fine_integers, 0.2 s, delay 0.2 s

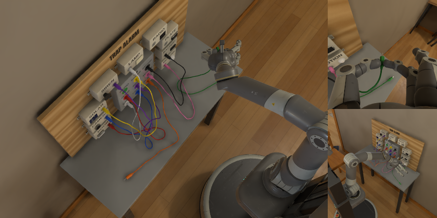R 624 -185 214, 57 -59 -58, -68 -73 7, 5, tips 0 -16 159, 30 90 178, 0 13 161, -30 90 178. Base. Camera 234 574 1490, 26 -28 -92, -70 -71 3
62372,-18457,21365,23275,-8713,11638,531,0,-1609,15868,3034,8986,17803,0,1252,16086,-3034,8996,17779,0,0,0

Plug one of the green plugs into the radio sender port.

62072,-15821,24555,24451,-6999,12289,0,0,91,14768,3034,9386,17703,0,-1350,14286,-3034,9440,17659,-1,0,-1
